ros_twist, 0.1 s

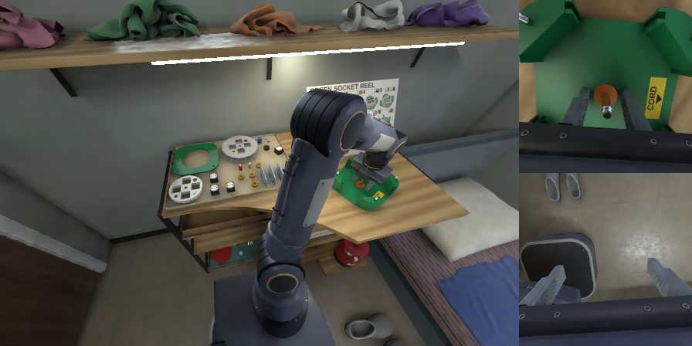R 329 -348 842, 0 0 -100, 0 -100 0, 110. L 450 413 802, 19 9 -98, 45 -89 0, 42. Base. Head 78 47. Camera -13 78 1309, 14 67 -73, 98 -20 0

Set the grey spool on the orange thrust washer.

right_twist: {linear: {x: 0.000, y: 0.000, z: 0.000}, angular: {x: 0.00, y: 0.00, z: 0.00}}
right_gripper: {position: 0.110}
left_twist: {linear: {x: 0.001, y: 0.001, z: 0.025}, angular: {x: 0.00, y: 0.00, z: 0.00}}
left_gripper: {position: 0.042}
cmd_vel: {linear: {x: 0.000, y: 0.000}, angular: {z: 0.00}}
head: {pan: 0.00, tilt: 0.00}
